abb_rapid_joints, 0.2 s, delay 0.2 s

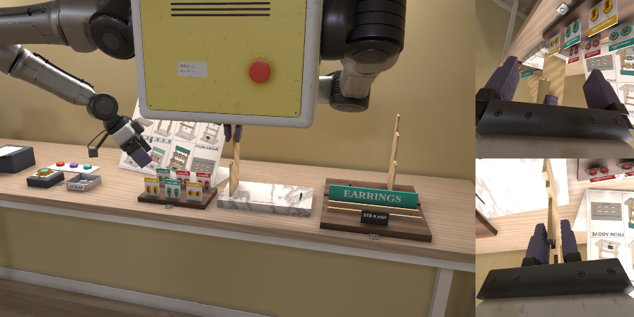R joints 64 4 -87 99 55 -96 93, 412 100 185, 17 0 -99, 0 100 0, 20. L joints 31 93 -80 135 65 -22 -19, 266 324 155, 26 -51 -82, 89 45 0, 94. Torso joints 586. Base. Camera -703 -172 508, 92 21 -32, 23 -97 0
T_ROB_R: MoveAbsJ [63.9,3.5,-87.1,99.4,54.8,-95.9,92.8], vmax, fine, tool0;
T_ROB_R: g_MoveTo 19.7;
T_ROB_L: MoveAbsJ [31.1,92.6,-80.1,135.2,65.3,-21.9,-19.3], vmax, fine, tool0;
T_ROB_L: g_MoveTo 94.0;
Set_torso [585.9];
Set_base [0.0,0.0,0.0];

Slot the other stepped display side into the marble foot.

T_ROB_R: MoveAbsJ [65.7,5.1,-84.5,104.6,57.5,-99.9,94.7], vmax, fine, tool0;
T_ROB_L: MoveAbsJ [31.1,92.6,-80.1,135.2,65.1,-22.0,-19.0], vmax, fine, tool0;
